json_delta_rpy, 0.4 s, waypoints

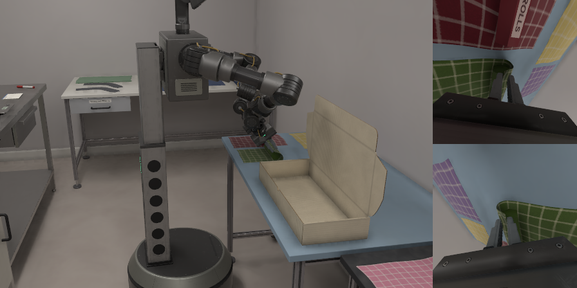R 444 -164 61, 59 14 -80, -81 4 -59, 12. L 449 -19 61, 57 -21 -80, 81 -4 59, 12. Base. Camera -221 -1989 776, 20 92 -34, 98 -21 -1

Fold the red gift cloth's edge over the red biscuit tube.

{"right": {"position": {"x": -3.9, "y": 1.7, "z": 13.9}, "rotation": {"roll": 0.3, "pitch": 0.5, "yaw": 0.0}, "grip": 0.17}, "left": {"position": {"x": -3.1, "y": 4.4, "z": 13.0}, "rotation": {"roll": 0.3, "pitch": 0.4, "yaw": 0.1}, "grip": 0.17}, "base": {"forward": 0.2, "left": 0.0, "turn_left": 0.0}}
